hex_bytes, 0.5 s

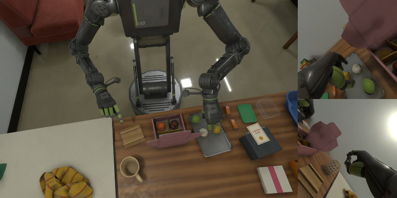R -206 731 266, 16 63 -76, 51 -71 -49, 0, tips 33 78 94, 29 110 121, 5 40 64, -10 37 59, -22 37 55. L 226 788 259, 7 99 -9, -17 10 98, 38, tips 15 -11 124, 15 -83 125, 6 -44 74, -10 -40 66, -22 -39 59. Base. Camera 876, -6 89 45, 100 6 0

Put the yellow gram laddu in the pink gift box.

800800800800800800FFF8008008008008008008008008008008008008008008005727258F18317754639A9800800800800800800800800800800800800800800800800800800
